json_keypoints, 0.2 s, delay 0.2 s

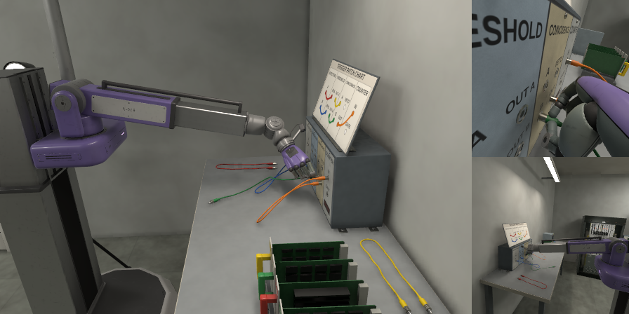R 863 -150 78, 50 -12 -86, 7 -98 17, 0, tips 14 39 104, 19 57 104, 7 33 70, -7 28 64, -17 31 57. Base. Camera 628 -1193 589, -2 93 -37, 100 0 -5
{"arm": {"points": [803.2, -135.7, 180.5, 862.7, -140.0, 75.9, 864.0, -159.7, 79.4], "thumb": [14.4, 38.6, 104.3], "index": [19.1, 56.6, 104.2], "middle": [6.9, 32.8, 70.1], "ring": [-7.5, 28.5, 64.3], "little": [-16.6, 30.8, 56.6]}, "base": [0.0, 0.0, 0.000]}

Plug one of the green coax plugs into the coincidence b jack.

{"arm": {"points": [800.3, -135.4, 184.4, 860.0, -138.9, 79.9, 861.4, -158.6, 83.3], "thumb": [14.6, 36.9, 104.5], "index": [19.0, 57.7, 104.3], "middle": [6.9, 33.0, 69.7], "little": [-16.2, 30.8, 56.4]}, "base": [0.1, 0.0, 0.000]}
